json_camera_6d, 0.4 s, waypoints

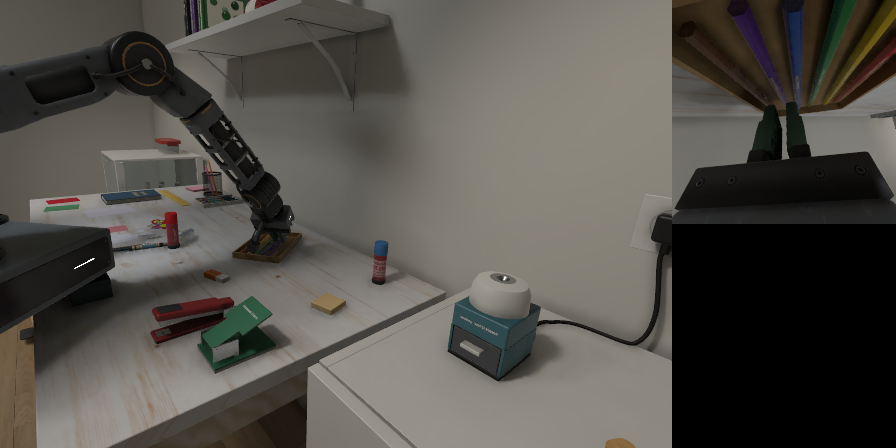R -154 28 994, 11 56 82, -98 -8 18, 9. Camera 365, 4 -96 -29
{"arm": {"position": [-0.154, 0.028, 0.994], "rotation": [-0.164, 0.827, -0.538, -0.981, -0.078, 0.179], "gripper": 0.009}}

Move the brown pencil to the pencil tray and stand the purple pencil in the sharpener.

{"arm": {"position": [-0.156, 0.043, 0.998], "rotation": [-0.164, 0.826, -0.539, -0.981, -0.078, 0.179], "gripper": 0.010}}
